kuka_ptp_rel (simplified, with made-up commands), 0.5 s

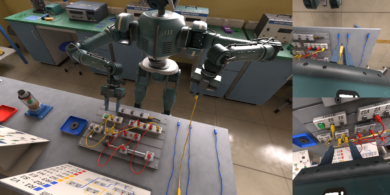R joints 76 43 -83 119 48 -83 74, 494 -138 142, 54 3 -84, -4 100 0, 48. L joints 110 69 -95 123 104 -92 43, 369 261 242, 5 -8 -100, 22 97 -7, 13. Torso joints 387. Base. Camera 860 141 710, -65 -17 -74, -27 96 1

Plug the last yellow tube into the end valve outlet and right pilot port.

R: PTP_REL {A1 0.07, A2 -2.12, A3 0.25, A4 15.15, A5 4.56, A6 -5.19, A7 4.20}
R: GRIP(55.8)
L: PTP_REL {A1 7.75, A2 8.01, A3 10.09, A4 8.50, A5 -0.99, A6 2.35, A7 -1.62}
L: GRIP(0.0)
